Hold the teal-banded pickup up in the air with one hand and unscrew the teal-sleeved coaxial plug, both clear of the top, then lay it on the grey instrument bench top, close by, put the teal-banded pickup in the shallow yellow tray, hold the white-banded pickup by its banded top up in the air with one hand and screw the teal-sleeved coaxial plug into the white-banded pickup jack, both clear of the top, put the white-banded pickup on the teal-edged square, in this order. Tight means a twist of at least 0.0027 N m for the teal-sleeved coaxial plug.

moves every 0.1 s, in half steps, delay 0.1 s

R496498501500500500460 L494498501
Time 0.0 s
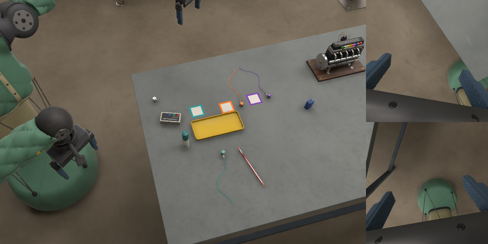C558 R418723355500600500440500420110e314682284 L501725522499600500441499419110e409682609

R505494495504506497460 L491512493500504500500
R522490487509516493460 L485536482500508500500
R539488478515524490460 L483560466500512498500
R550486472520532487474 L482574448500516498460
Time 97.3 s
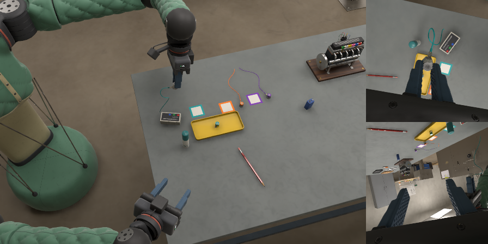C558 R493710330543540581412500547060e350728308 L490710419491598482480516597014e461706538

L471546591506546489500
L472546595506546489500
L471550593509546491500
L477556588511546492500
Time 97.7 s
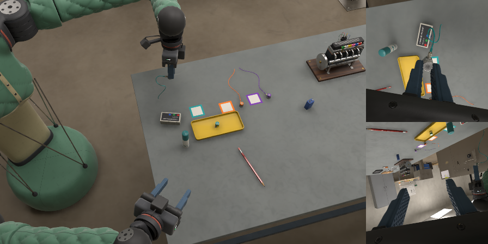C558 R493710330543540581412500547060e350728308 L484721439495599489514512598014e454709557

L487564579511546492500
L512574553509546493500
L537578519509544495500e500516500
L555576486507534495500e519520465
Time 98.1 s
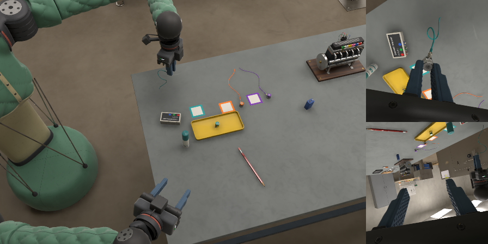C558 R492710330543540581412500547060e350728308 L486739453498600498551503586014e447713570

R498498498 L563566462504518497500
L564564452502508498500
L561566450
L552572458
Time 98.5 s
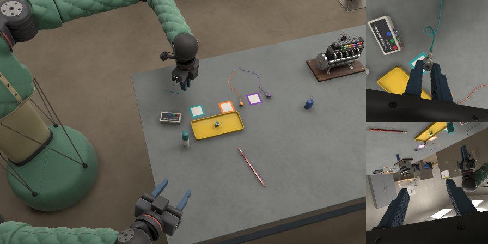C558 R493711330543540581411500547060e351729308 L499752446498600501558501581014e451717563

L545574465
R496496503 L531576475
L518566483
R496496501 L509550491e507518477
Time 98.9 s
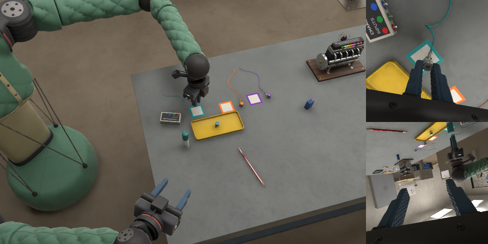C558 R493711330543540581412500547060e350729308 L507769439498600501558500581014e454723554

L503534495
L500516498
L496506499500500500513
hold
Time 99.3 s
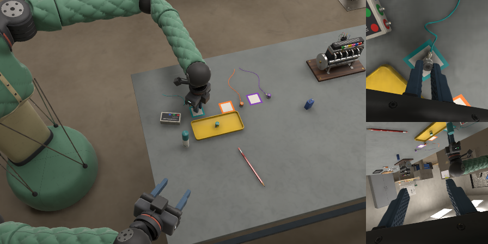C558 R493710330543540581412500547060e350729308 L509776438499600500558500581014e455725553

hold
hold
hold
hold
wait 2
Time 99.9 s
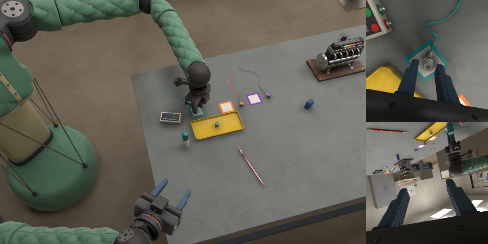C558 R493710330543540581412500547060e350729308 L508776438499600500558500581027e455726553

L498496500
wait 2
L498468500
L498438500500500500533
L498412500
L496400501
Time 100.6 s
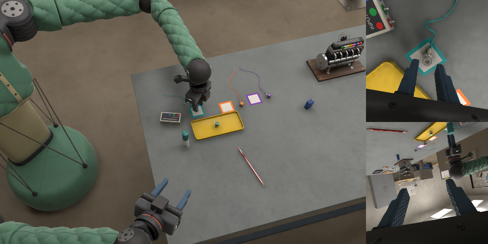C558 R493710330543540581412500547060e350729308 L509770438499600500558501581027e455724553

L498400498
L498412498e511472478
L498428500e509478480
L496440501
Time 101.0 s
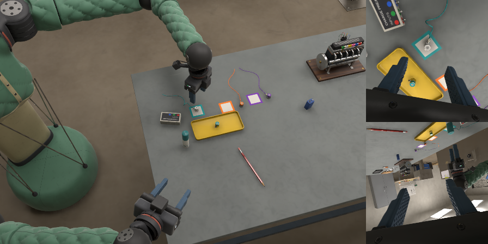C558 R493710330543540581412500547060e350729308 L509751438499600500558501581060e456718552

L496466499
hold
hold
hold
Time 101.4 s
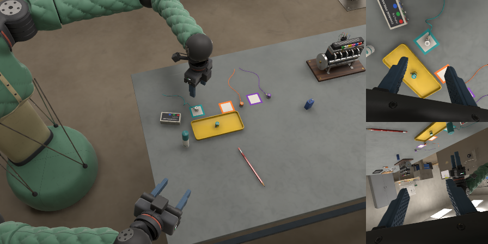C558 R493710330543540581412500547060e350729308 L509743438499600500558501581060e457715551

hold
hold
L496498499
hold
hold
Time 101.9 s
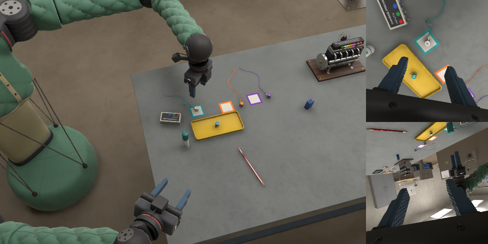C558 R493710330543540581412500547060e350729308 L509744438499600500558501581060e457716551

hold
hold
hold
hold
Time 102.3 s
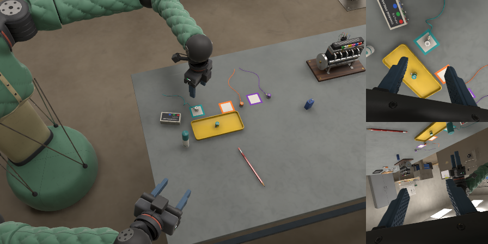C558 R493710330543540581412500547060e350729308 L509744438499600500558501581060e457716551

hold
hold
hold
hold
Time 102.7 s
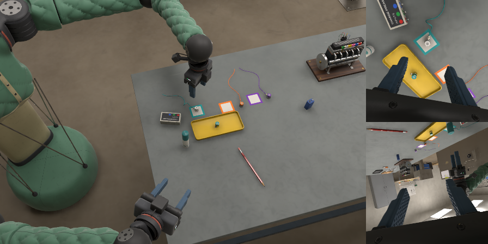C558 R493710330543540581412500547060e350729308 L509744438499600500558501581060e457716551

done
